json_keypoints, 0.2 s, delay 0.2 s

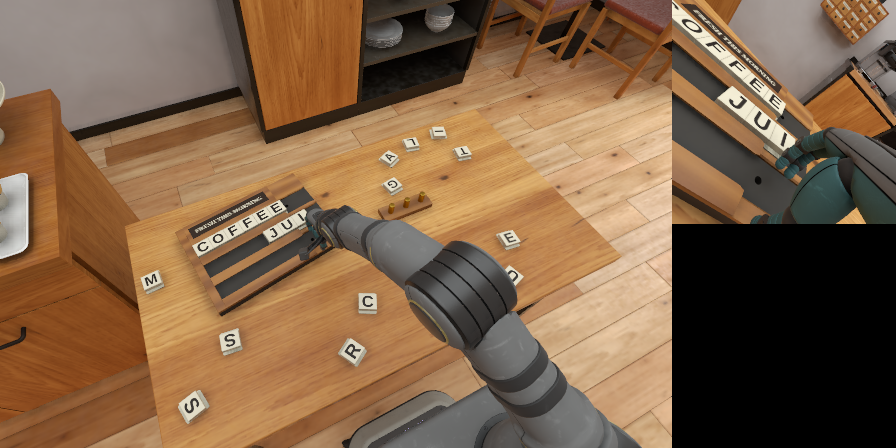R 611 100 51, 1 0 -100, 100 -3 1, 47, tips 12 9 104, 20 69 105, 5 69 105. Base. Camera 187 256 794, 49 -24 -84, -43 -90 0
{"arm": {"points": [610.3, 100.6, 171.1, 577.9, 101.3, 50.7, 645.0, 99.4, 51.4], "thumb": [12.5, 9.3, 104.2], "index": [19.8, 69.1, 105.2], "middle": [5.5, 69.0, 105.2]}, "base": [0.0, 0.0, 0.000]}

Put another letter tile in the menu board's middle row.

{"arm": {"points": [496.6, 75.5, 171.3, 465.3, 85.3, 51.1, 528.8, 65.2, 51.4], "thumb": [12.3, 9.6, 104.2], "index": [19.7, 68.9, 105.2], "middle": [5.5, 68.8, 105.2]}, "base": [-0.3, -0.1, 0.000]}
